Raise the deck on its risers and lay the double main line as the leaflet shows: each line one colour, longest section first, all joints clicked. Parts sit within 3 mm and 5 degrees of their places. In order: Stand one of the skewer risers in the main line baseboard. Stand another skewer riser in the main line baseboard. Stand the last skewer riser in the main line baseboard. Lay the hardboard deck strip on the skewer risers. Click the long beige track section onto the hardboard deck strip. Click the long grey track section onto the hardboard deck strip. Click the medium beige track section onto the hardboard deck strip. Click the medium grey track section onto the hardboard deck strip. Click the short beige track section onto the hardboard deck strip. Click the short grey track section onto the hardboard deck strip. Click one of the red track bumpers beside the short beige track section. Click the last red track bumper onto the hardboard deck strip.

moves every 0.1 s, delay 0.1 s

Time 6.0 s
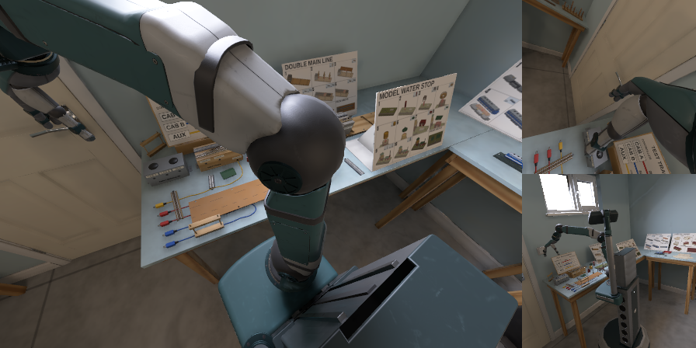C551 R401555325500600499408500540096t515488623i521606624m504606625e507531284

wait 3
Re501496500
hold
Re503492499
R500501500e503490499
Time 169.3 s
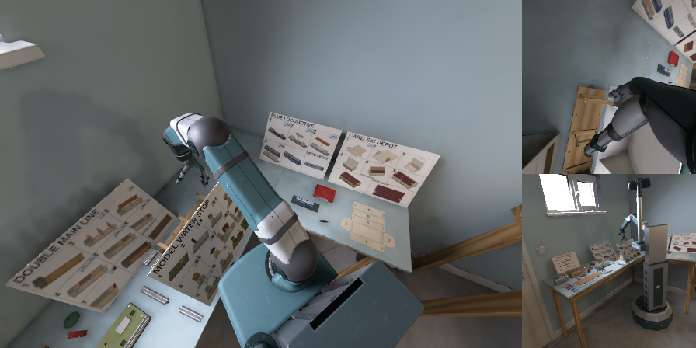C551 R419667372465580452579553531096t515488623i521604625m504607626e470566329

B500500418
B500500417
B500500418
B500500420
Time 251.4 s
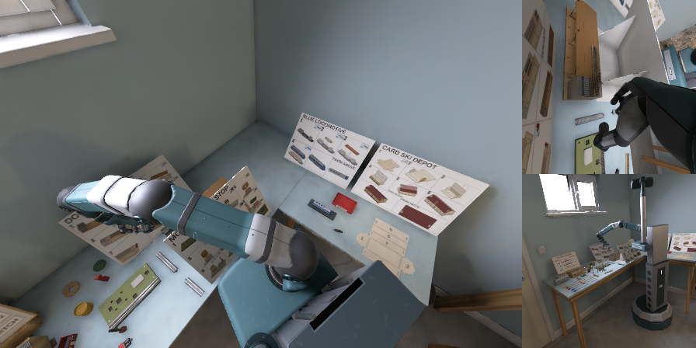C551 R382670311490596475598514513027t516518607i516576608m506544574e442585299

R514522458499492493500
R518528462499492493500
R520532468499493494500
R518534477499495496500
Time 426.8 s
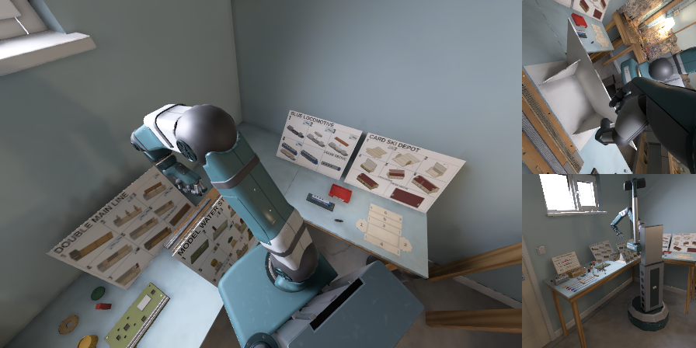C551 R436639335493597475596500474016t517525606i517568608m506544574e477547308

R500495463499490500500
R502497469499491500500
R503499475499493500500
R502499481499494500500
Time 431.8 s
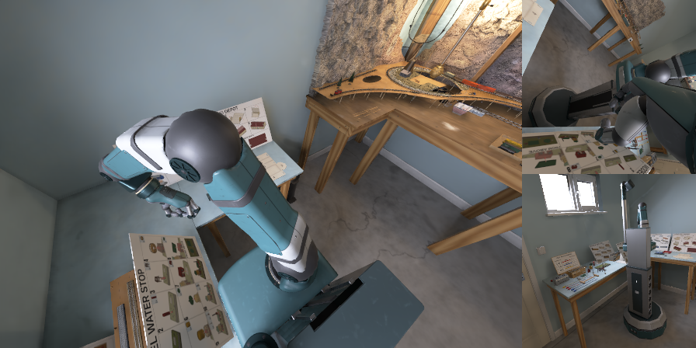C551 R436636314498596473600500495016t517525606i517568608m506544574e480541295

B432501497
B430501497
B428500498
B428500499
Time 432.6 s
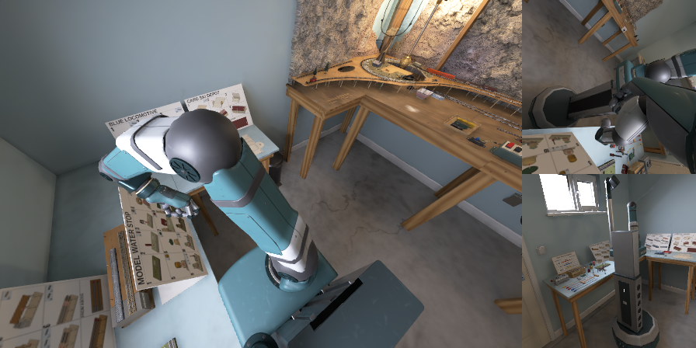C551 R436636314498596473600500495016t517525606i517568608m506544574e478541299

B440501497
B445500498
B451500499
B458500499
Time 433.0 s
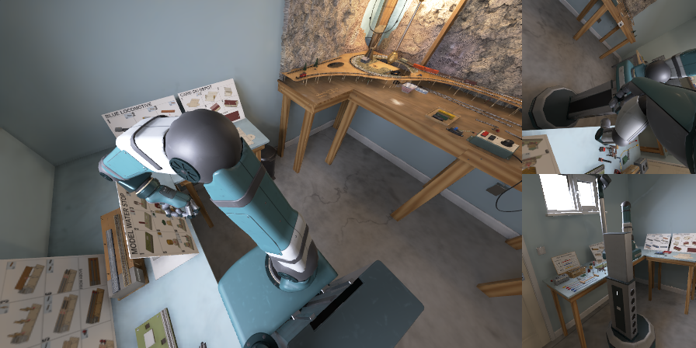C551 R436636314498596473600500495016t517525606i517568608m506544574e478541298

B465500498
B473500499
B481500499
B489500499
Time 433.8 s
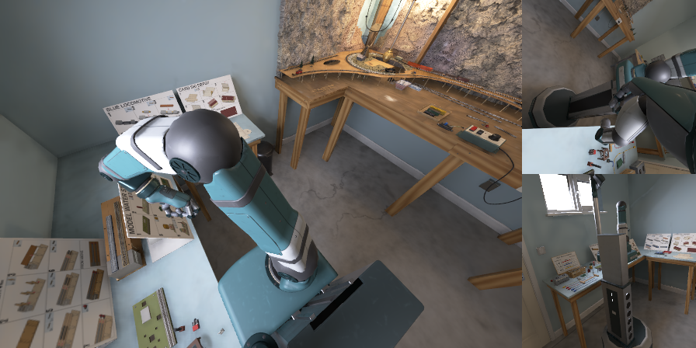C551 R436636313498596473600500495016t517525606i517568608m506544574e480541295

B500500556
R500500498 B500500565
B500500571
B500500573
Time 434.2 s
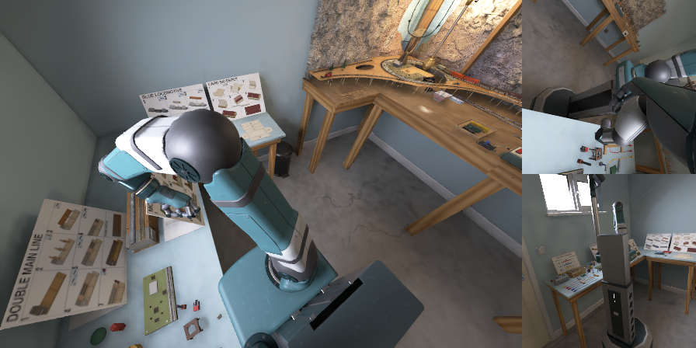C551 R436636313498596473600500495016t517525606i517568608m506544574e481541296

R500500499500500500500 B500500571
B500500566
B500500557
B500500545
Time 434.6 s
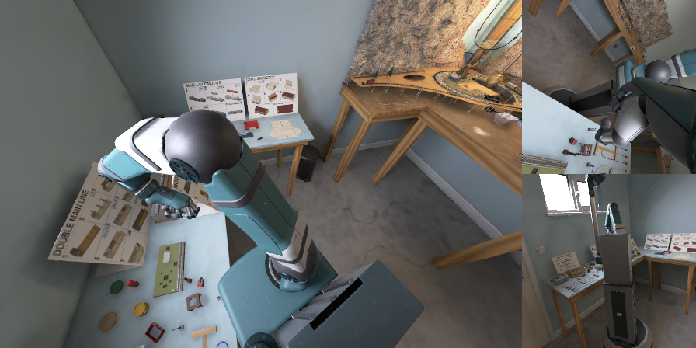C551 R436636313499596474600500495016t517525606i517568608m506544574e480541296

B500500530
R501499502 B500500515
hold
R501500502
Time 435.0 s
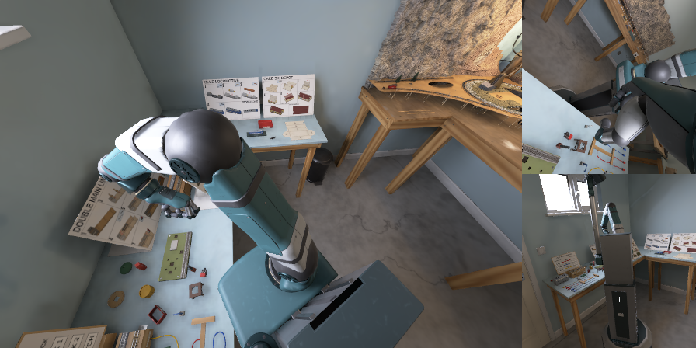C551 R436636313499596474600500495016t517525606i517568608m506544574e480541295

hold
hold
hold
B500500506
B500500518
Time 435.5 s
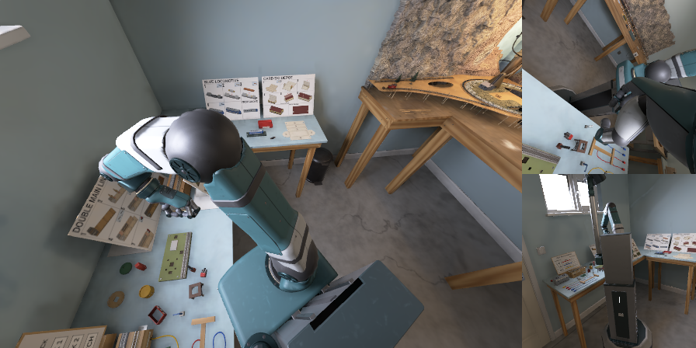C551 R436636314498596473600500495016t517525606i517568608m506544574e480541295

B500500535
B500500550
R499500498 B500500562
B500500569
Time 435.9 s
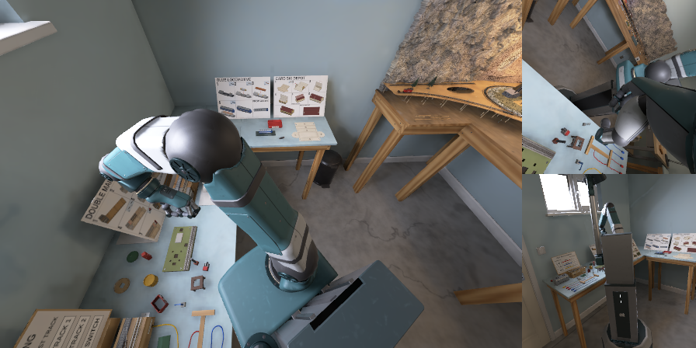C551 R436636314498596473600500495016t517525606i517568608m506544574e480541295

B500500571
B500500568
B500500562
B500500553
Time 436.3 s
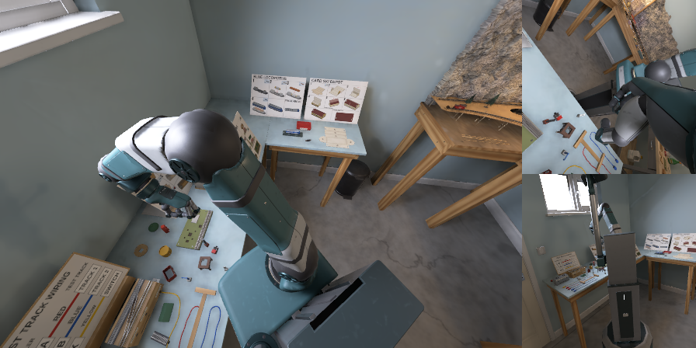C551 R436636313499596474600500495016t517525606i517568608m506544574e480541295

B500500539
R501500501 B500500523
hold
R501500502
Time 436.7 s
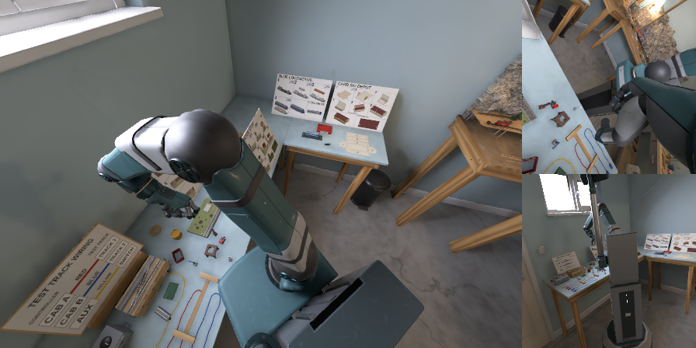C551 R436636313499596474600500495016t517525606i517568608m506544574e480541295

hold
hold
hold
R495500491500497500500t500497500i499503500
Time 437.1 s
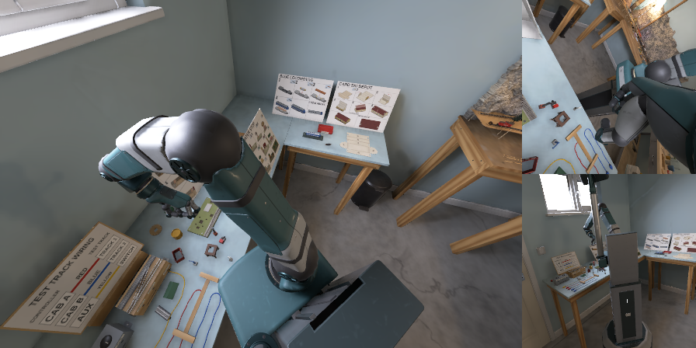C551 R436636313498596473600500495016t517525606i517568608m506544574e480541295

R490500482500493500500
R485501472500490500500
R483502465499487500500i500501500
R482504458499485500500
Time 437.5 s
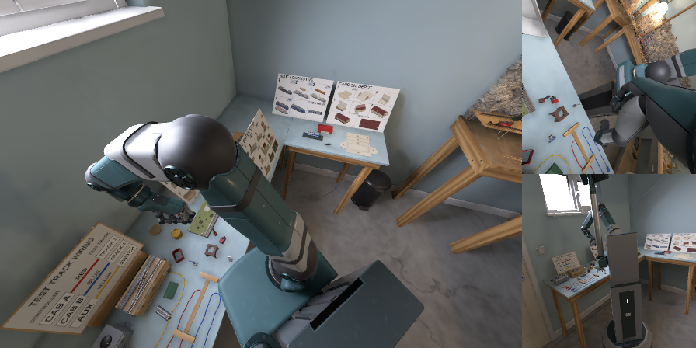C551 R431636304502596473600500506020t517522606i517571608m506544574e476542290

R483506454499484500500
R485509452499484500500
R488512452499484500500
R491516453499485500500
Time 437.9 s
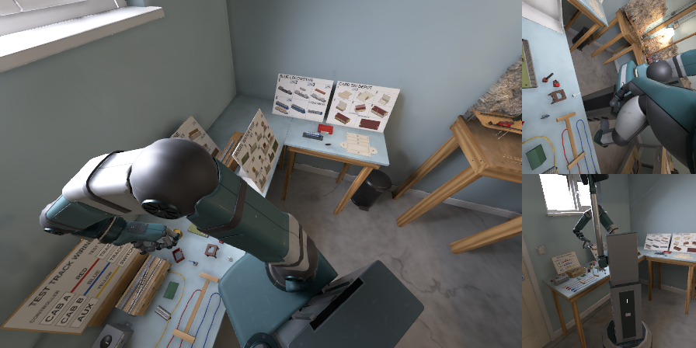C551 R425639287508596474596500526020t517522606i517572608m506544574e472545283

R494521454499486500500
R497526457499487500500
R499531461499488500500
R501536466499489500500
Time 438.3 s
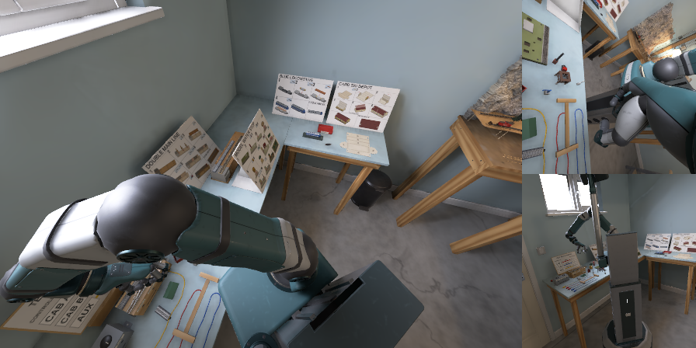C551 R422648266514596476588499547020t517522606i517572608m506544574e466549272

R502540470499490500500
R502544475499492501500
R502547479499494501500
R502549485499495500500
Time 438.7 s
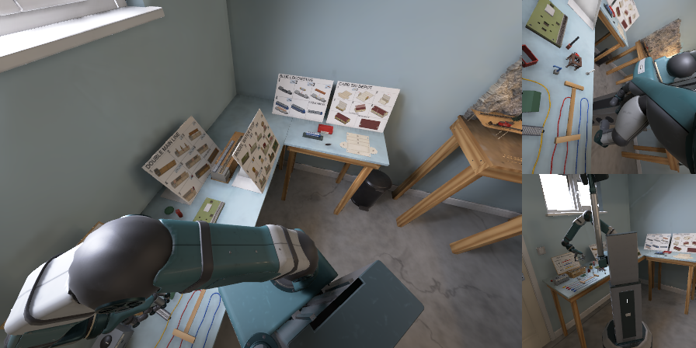C551 R423667251518596477580500560020t517522606i517572608m506544574e457560260

R501549489499496500500
R501546493
R501541496500499501500
R501534498
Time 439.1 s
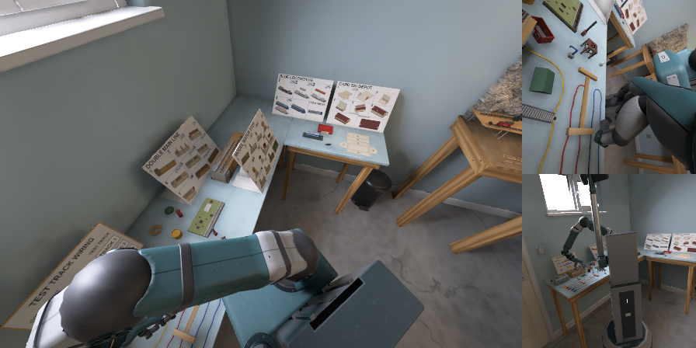C551 R423686246519596478577499564020t517522606i517572608m506544574e451569256

R501527499
R500520499
R500514500
R500508500
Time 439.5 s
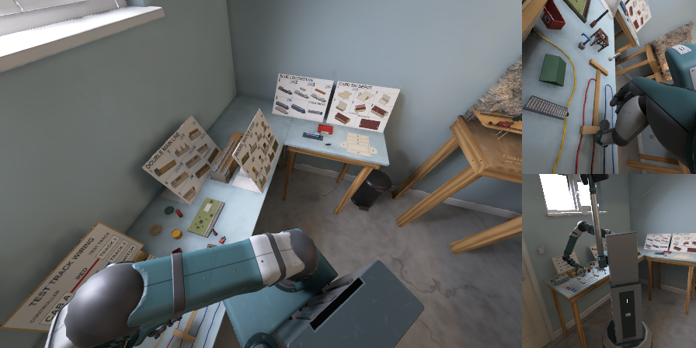C551 R423698245519596478576500564020t517522606i517572608m506544574e447578254

hold
hold
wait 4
R501499499
hold
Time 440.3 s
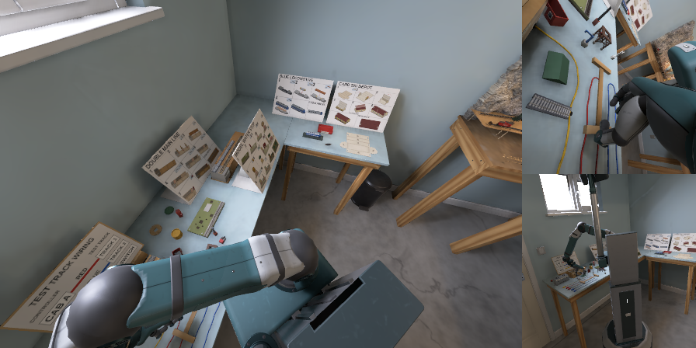C551 R423700245519596478576500564020t517522606i517572608m506544574e446579254

hold
hold
R493502503
R486504506500502500500
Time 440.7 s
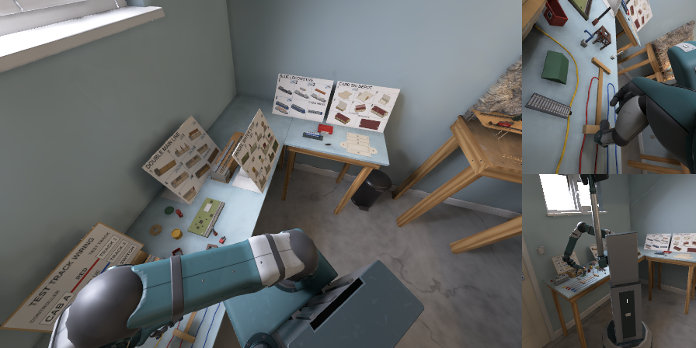C551 R423700245519596478576500565020t517522606i517572608m506544574e446579254

R480507508500504500500
R478509509500504500500
R478512509500504500500
R481515508500503500500
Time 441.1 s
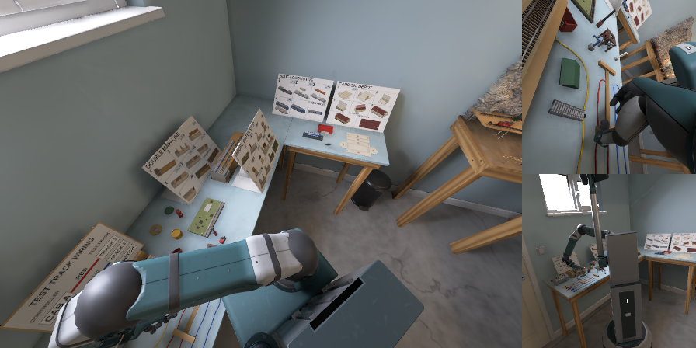C551 R415703249518596477580500561020t517522606i517572608m506544574e441587257

R486519505500502500500
R493522503
R497521501500501501500
R499516500
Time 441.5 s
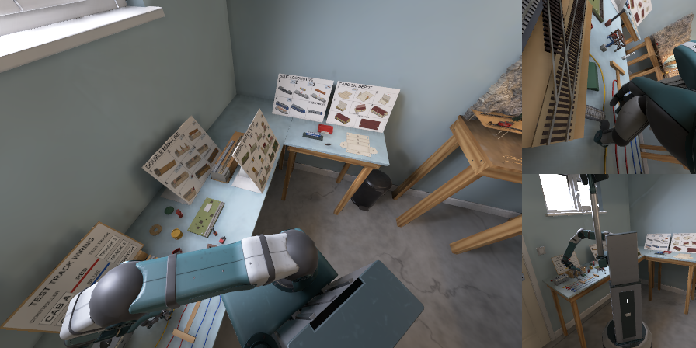C551 R410710251518595476581499558020t517522606i517572608m506544574e439595259

R500510500
R500505500
hold
R500502500
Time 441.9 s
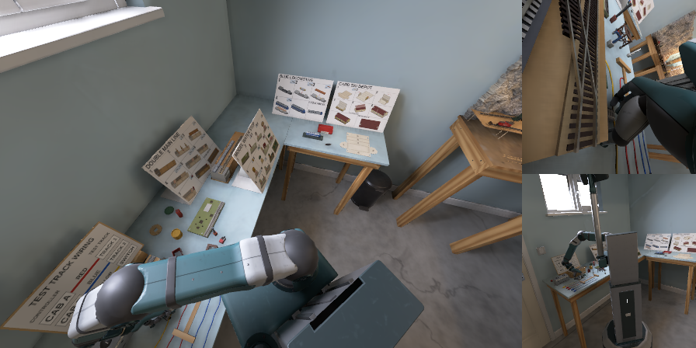C551 R409715251517596476582500558020t517522606i517572607m506544574e438599259

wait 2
R500500500t500505500i500496501
R500499500
Ri500496501
Ri501495500
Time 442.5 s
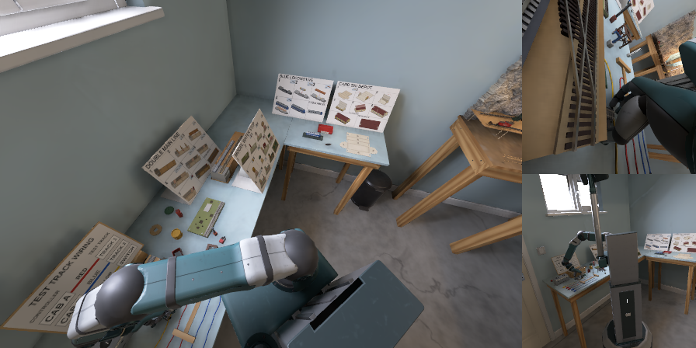C551 R409715251517596476582500558015t517526606i517569607m506544574e438598258

Ri501495500
Rt500497500i501495500
Ri500495500
Rt500497500i500495500
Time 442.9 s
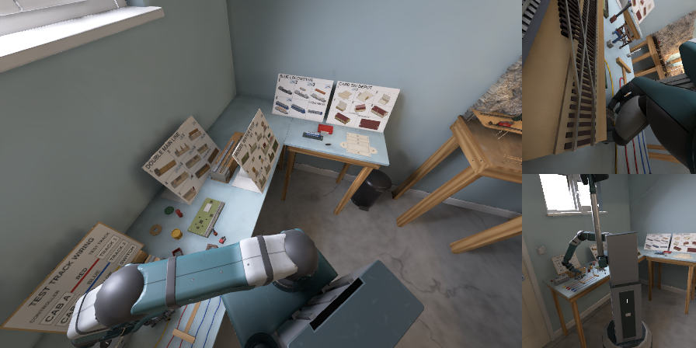C551 R409715251517596476581500558012t517526606i518563607m506544574e438598258

Ri500495500
Ri500495500
Ri500500501
Rt500503499i500499499m500500499
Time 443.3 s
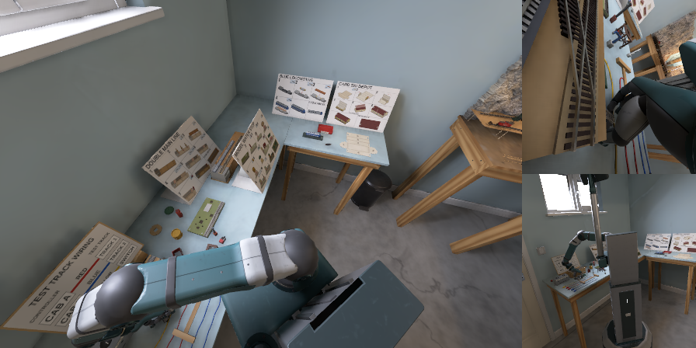C551 R409714251517596476581500558012t517524606i518559608m507544574e438598258

Rt501505499i501498498m500500497
Rt501505499i501496498
Rt500504499i501495498m500500497
R501500500499499499500t500501500i500497499m500500499
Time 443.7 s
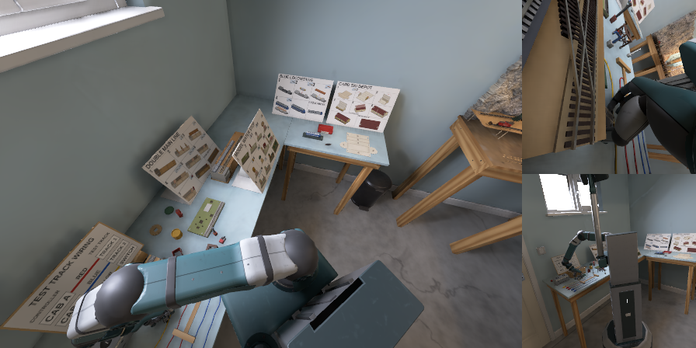C551 R409714251517596476581500558009t518527606i518560608m507544571e438598258

R502501499498497498500t500499500i500499500m500500502
R502501499497496498500t499496501i500501499m500500502
Rt499495500i500503499
hold
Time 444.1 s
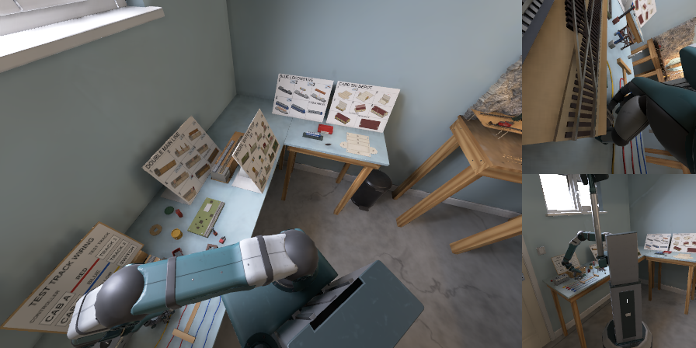C551 R410714250520595474579500561013t517524607i518561607m507544573e438599258

Rt500501499
Rt500504499
Rt501505500i500496501m500500502
Rt501505500
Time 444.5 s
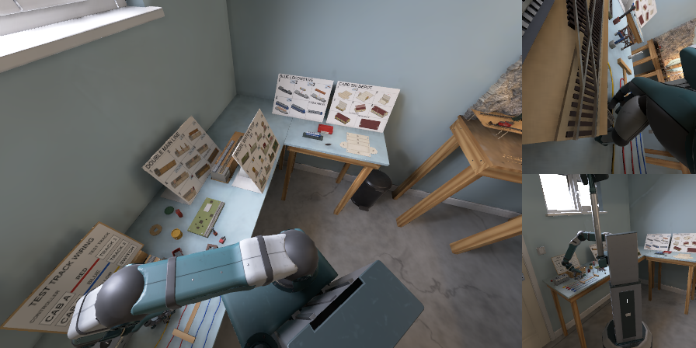C551 R410715250520595474579500561013t517525606i518563607m507544573e438599258

Rt500505500i500496500
Rt500501500i500499500
Rt500502499i500497498m500500499
Rt500504498i501495497m500500497
hold
Rm500500497
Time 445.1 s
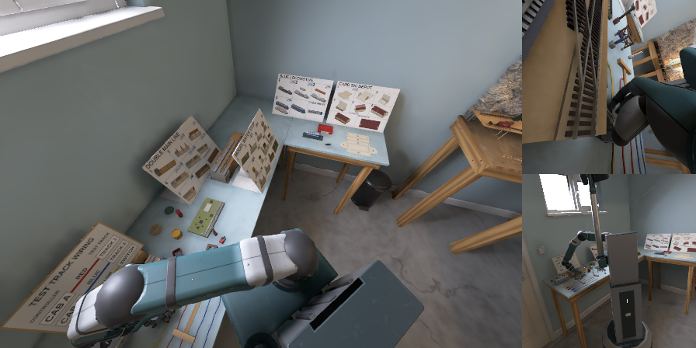C551 R410714250520595474579500561009t517528607i518561608m507544573e438599258

Rm500500497
hold
Rm500500497
R500500501
R500497501m500500497
R500494500t500502498m500500497
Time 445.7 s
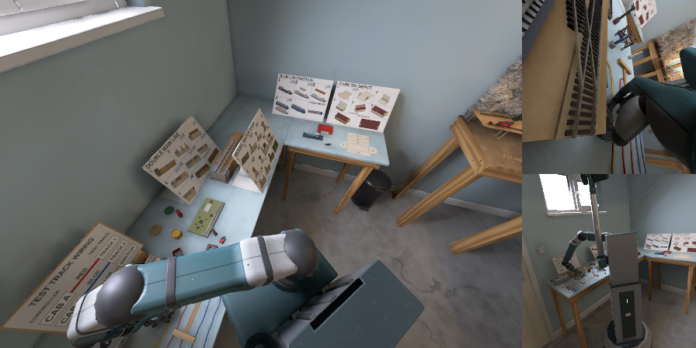C551 R410714250520595474579500561008t517529607i518562608m507544568e438599258

R500491500t500500499i501496498m500500497
R500487500m500501499
R500481500t499500499m500500501
R500473501m500500502
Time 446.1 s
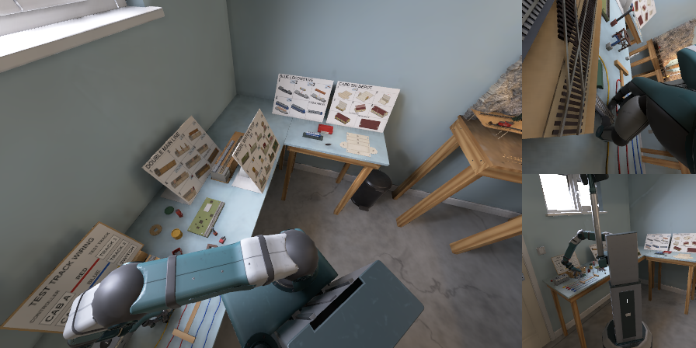C551 R410711250520595474579500561009t518528607i518561608m507544565e439595259

R500464501
R500456501
R500451502500501500500m500500501
R499448503500501501500
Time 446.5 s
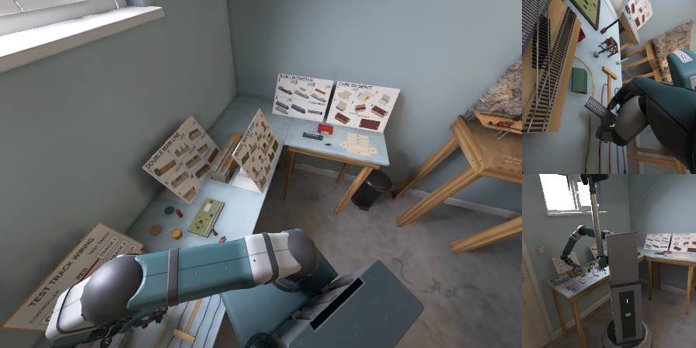C551 R410696251520595474579501561009t517528607i518561608m507544567e442584260

R499447504500501501500t500502499
R498447504500501502500i500496498m500500499
R498447505500502502500t500503498m500500498
R497448508500502503500i501495498m500500497
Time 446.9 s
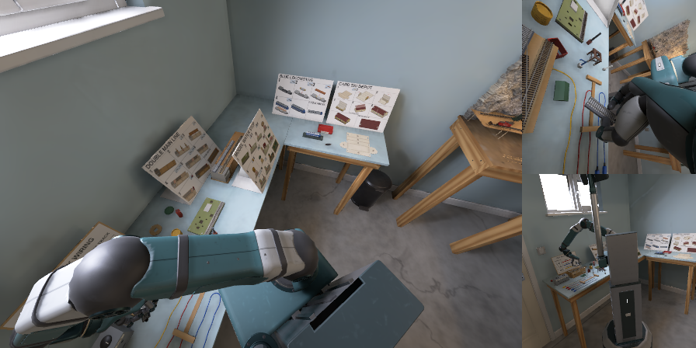C551 R409674252516595473580503560009t517528607i518561608m507544567e449569262

R496448510499503503500t500504498i501494498
R495449512499504505500m500501498
R495450514499505506500
R494452519499506508500t499502498i501495497m500501499
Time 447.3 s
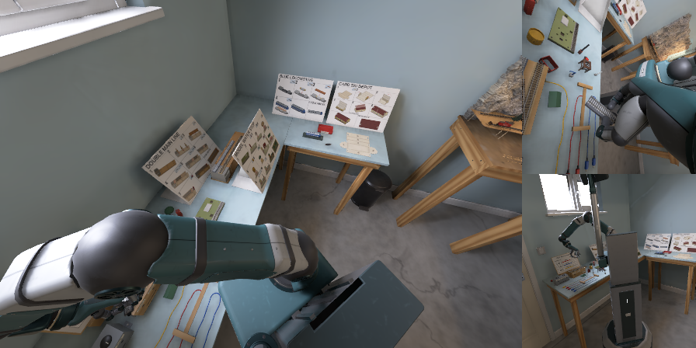C551 R407651256509596472582508556008t518529607i518561609m507544564e458557267

R492454524499507510500t499500498i501496498
R491460528499509512500m500499502
R491468531500510513500t499500499m500499503
R492477533500510514500
